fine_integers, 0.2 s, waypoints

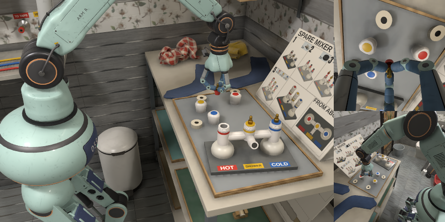R 510 161 99, 0 1 -100, 100 -4 0, 9, tips 0 -13 132, 11 6 132, -11 6 132. Base. Camera 366 -806 645, -4 84 -54, 100 1 -6
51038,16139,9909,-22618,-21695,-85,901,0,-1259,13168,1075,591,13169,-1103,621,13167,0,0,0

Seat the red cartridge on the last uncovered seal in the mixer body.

50779,11527,11856,-22627,-21697,-1,0,0,-823,12896,355,229,12678,-324,218,12675,2,2,0
